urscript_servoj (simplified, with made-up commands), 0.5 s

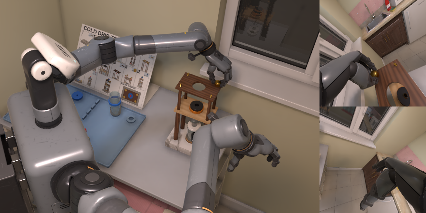R joints 79 94 -65 133 75 -69 64, 542 -224 1337, 0 0 -100, 100 0 0, 96, tips 17 -13 122, 29 106 123, 6 107 125, -18 107 121. L joints 57 49 -43 67 82 -61 -23, 732 258 1160, 1 2 -100, -74 67 1, 15, tips 17 -32 123, 25 -66 125, 6 -61 125, -13 -41 58. Torso joints 867. Base. Camera -13 -780 2315, 30 62 -72, 92 -40 3
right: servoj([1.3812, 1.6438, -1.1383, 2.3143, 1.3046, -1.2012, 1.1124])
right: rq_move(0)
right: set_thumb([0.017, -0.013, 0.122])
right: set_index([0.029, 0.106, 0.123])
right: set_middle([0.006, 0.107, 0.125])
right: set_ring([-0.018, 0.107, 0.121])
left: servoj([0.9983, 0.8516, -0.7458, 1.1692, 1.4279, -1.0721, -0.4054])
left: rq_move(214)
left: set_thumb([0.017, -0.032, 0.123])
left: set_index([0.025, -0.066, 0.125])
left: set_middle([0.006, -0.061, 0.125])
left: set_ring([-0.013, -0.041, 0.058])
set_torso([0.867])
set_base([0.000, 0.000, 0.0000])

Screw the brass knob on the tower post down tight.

right: servoj([1.3812, 1.6484, -1.1372, 2.3180, 1.3066, -1.2001, 1.1124])
left: servoj([1.1400, 0.7156, -0.7006, 0.8071, 1.6290, -1.2872, -0.9891])
left: rq_move(253)
left: set_thumb([0.017, -0.043, 0.121])
left: set_index([0.024, -0.059, 0.123])
left: set_middle([0.006, -0.055, 0.123])
left: set_ring([-0.013, -0.041, 0.057])
set_base([0.000, 0.000, 0.0006])
